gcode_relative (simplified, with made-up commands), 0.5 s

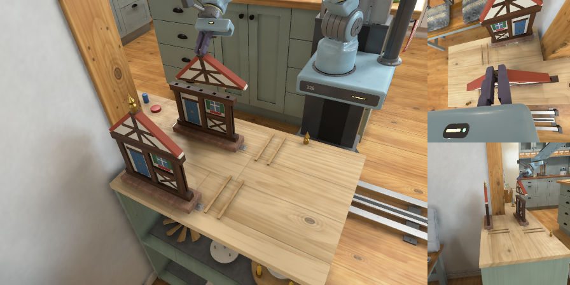R 582 -271 353, 79 7 -61, 4 -100 -5, 7. Base. Camera 1226 212 716, -60 -44 -67, -52 85 -9

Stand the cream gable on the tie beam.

G91 G1 X-19.4 Y-31.2 Z-6.2 A-2.9 B0.2 C-1.9 S4.7
